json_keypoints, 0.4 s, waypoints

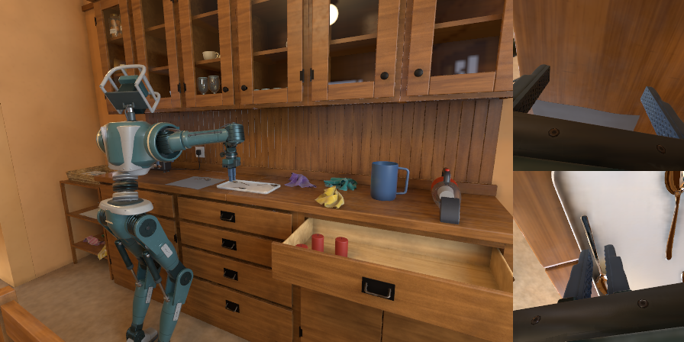R 430 -284 244, 0 1 -100, 100 3 0, 16. L 426 299 304, 1 -1 -100, 100 4 1, 110. Base. Camera -770 -1289 599, 80 56 -20, 57 -82 -3
{"right": {"points": [430.3, -284.9, 364.3, 412.1, -284.3, 244.3, 448.2, -283.2, 244.2]}, "left": {"points": [425.1, 300.4, 424.4, 490.9, 301.7, 304.8, 360.9, 297.1, 304.0]}, "base": [0.0, 0.0, 0.000]}

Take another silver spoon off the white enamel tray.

{"right": {"points": [425.9, -317.9, 347.3, 407.5, -317.6, 227.3, 443.7, -316.6, 227.3]}, "left": {"points": [425.1, 300.5, 424.0, 490.9, 301.9, 304.5, 360.9, 297.3, 303.6]}, "base": [0.0, -0.2, 0.000]}
